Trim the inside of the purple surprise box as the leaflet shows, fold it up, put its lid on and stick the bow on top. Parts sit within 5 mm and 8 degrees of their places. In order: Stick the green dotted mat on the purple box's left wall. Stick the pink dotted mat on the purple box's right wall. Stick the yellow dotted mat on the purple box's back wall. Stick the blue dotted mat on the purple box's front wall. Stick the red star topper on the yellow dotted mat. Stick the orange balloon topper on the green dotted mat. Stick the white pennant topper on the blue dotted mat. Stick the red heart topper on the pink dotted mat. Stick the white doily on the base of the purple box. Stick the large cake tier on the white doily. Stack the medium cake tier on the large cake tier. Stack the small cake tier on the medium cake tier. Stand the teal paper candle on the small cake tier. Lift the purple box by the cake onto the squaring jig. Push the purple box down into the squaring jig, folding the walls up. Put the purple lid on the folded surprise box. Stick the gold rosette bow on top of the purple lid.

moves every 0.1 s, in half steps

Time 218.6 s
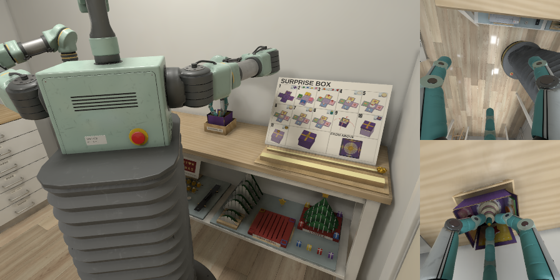C526 R508609548500600500473500596019t500484647i515509646m485509646e551539492 L359570513500600500600500510142t500582647i571459647m429459647e307527467

Rt500505500i496498500m504498500
Rt500505500i496498500m504498500
Rt500505500i496498500m504498500
Rt500505500i496497500m504497500
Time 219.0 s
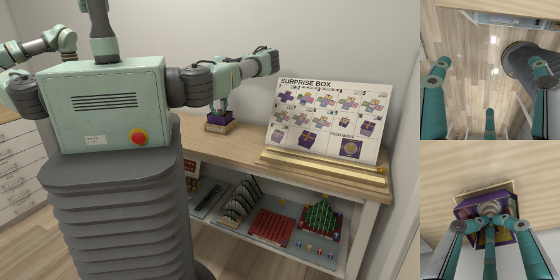C526 R508609548500600500473500596009t500489647i511507647m488507647e551539492 L359570513500600500600500510142t500582647i571459647m429459647e308527467

Rt500501499i499499499m501499499
Rt500503498i496497497m504497497
hold
hold
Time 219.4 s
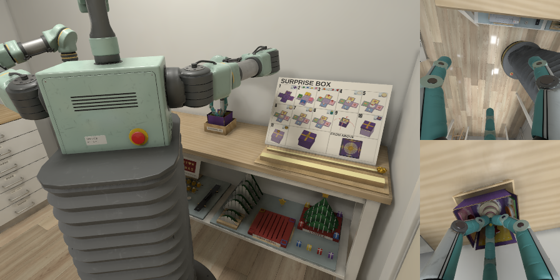C526 R508609548500600500473500596007t500490647i511506646m489507646e551539492 L359570513500600500600500510142t500582647i571459647m429459647e308527467

Ri497498498
hold
hold
R500500498
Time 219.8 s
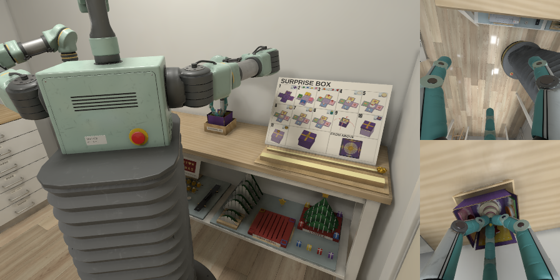C526 R508609548500600500473500596007t500490647i511506646m489506646e551539492 L359570513500600500600500510142t500582647i571459647m429459647e308527467

R500502498
R500506498
R500508498
R500510498
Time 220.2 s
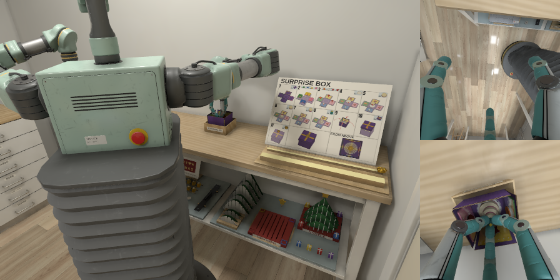C526 R508611548500600500473500596007t500490647i511506646m489506646e551540492 L359570513500600500600500510142t500582647i571459647m429459647e307527467

R500510498
R499510496
R500506498
hold
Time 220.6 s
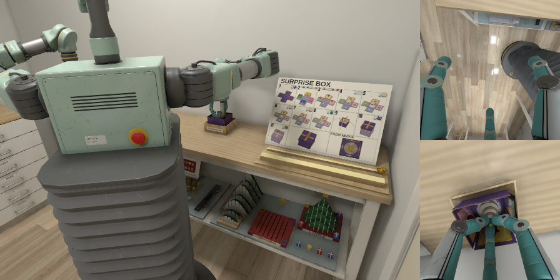C526 R508612548500600500473500596007t500490647i511506646m489506646e551541492 L359570513500600500600500510142t500582647i571459647m429459647e308527467

hold
hold
Rt500502499i498499499m502499499
R499502496t500501500i500500501m500500501
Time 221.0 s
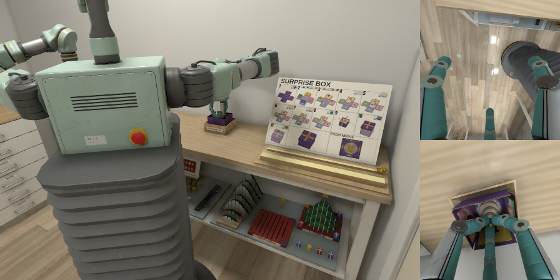C526 R508612548500600500473500596007t500490647i511506646m489506646e551541493 L359570513500600500600500510142t500582647i571459647m429459647e308527467

Rt500498500i501501500m499501500
Rt500497500i502501500m498501500
Rt500496500i503502500m497502500
Rt500493500i505503500m495503500
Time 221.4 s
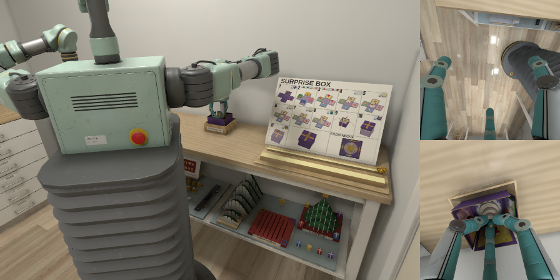C526 R508613548500600500473500596012t500487647i513507646m488507646e551541493 L359570513500600500600500510142t500582647i571459647m429459647e308527467

Ri503502500m494504501
Rm496502501
Rm500500501
Rm501499500
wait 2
